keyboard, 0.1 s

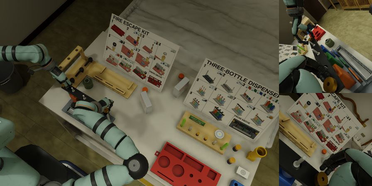R -161 1007 425, 1 100 -1, 64 0 76, 32, tips 12 17 105, 20 61 106, 5 61 105. L -377 1008 562, -1 100 1, -87 -1 50, 31, tips 13 -18 104, 20 -60 105, 5 -62 105. Base. Camera 1192, 0 89 45, 100 0 0

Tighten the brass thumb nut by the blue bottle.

R> s1 q11 z2 L> r1 s1 q11 z2 index 0 1 0
